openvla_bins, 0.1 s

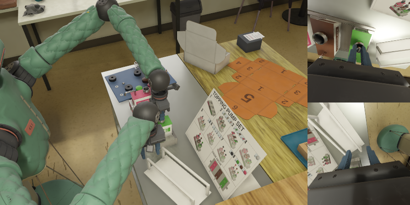R -13 192 1095, 6 73 68, -95 26 -20, 46. L 33 62 1309, 6 73 68, 33 63 -71, 14. Camera 1082, -6 -73 -68

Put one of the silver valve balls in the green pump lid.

128 128 128 128 128 128 106 128 128 128 128 128 128 67
